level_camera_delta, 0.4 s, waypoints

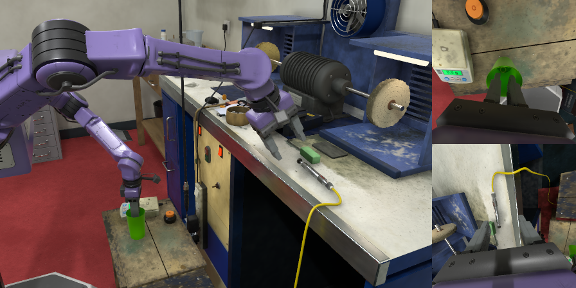R 165 342 755, 47 86 21, -79 51 -34, 60. L -302 810 1153, 0 100 0, 9 0 -100, 18. Camera 1301, 0 41 91, 100 -1 0

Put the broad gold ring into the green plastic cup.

R500500500500500500500 L500415500500500500500
